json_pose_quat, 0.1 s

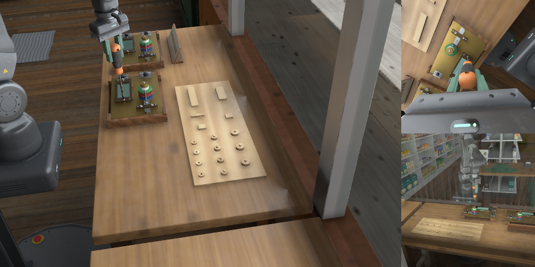R 381 167 198, 0 0 -100, -80 -60 0, 31. Base. Camera 480 -1080 815, 10 79 -61, 99 -16 -4
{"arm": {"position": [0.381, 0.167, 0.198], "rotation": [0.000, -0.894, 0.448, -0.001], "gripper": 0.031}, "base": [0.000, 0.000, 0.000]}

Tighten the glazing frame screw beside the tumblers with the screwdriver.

{"arm": {"position": [0.382, 0.167, 0.193], "rotation": [0.000, -0.759, 0.651, -0.001], "gripper": 0.000}}
